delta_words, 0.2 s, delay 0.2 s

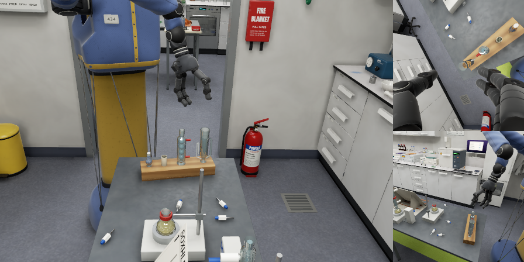R 20 497 1229, 35 89 -28, -75 45 49, 88, tips 0 -59 177, 15 52 178, -15 52 178. Camera 838, 2 47 88, 100 -4 0

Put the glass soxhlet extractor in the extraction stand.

R right 3 down 28 near 7 tipaway 21 cw 21 tipright 8 open 1t500502500i500503500m500503500
